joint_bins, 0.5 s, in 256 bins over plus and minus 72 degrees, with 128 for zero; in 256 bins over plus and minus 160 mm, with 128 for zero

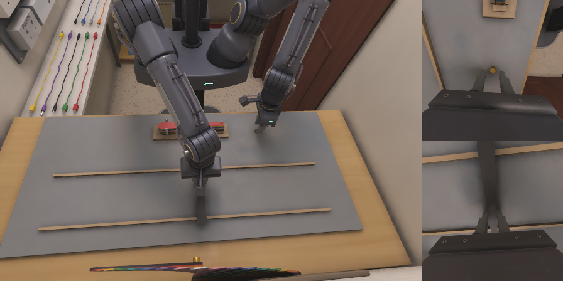R joints -23 67 -6 63 -15 57 30, 579 2 854, 1 0 -100, 0 -100 0, 20. L joints 7 30 4 119 -40 36 -62, 390 228 870, 0 0 -100, -100 5 0, 30. Torso joints 529. Base. Camera 857 -36 1552, -52 10 -85, 8 99 7

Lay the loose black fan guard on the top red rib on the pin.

126 124 128 129 129 131 129 31 128 128 128 128 128 128 128 70 128 128 128 128
